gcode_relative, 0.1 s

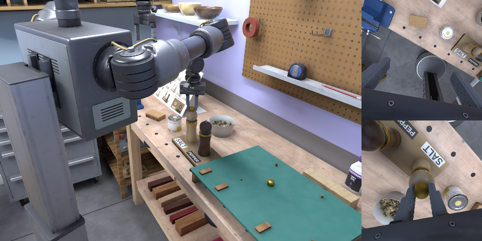R 559 -19 201, 0 0 -100, -60 80 0, 25. L 555 290 468, 0 0 -100, 0 -100 0, 110. Base. Camera -319 -783 725, 65 61 -45, 69 -72 1

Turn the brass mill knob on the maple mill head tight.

T1 G91 G1 X0.0 Y0.0 Z0.0 A0.0 B0.0 C0.0 S0.1
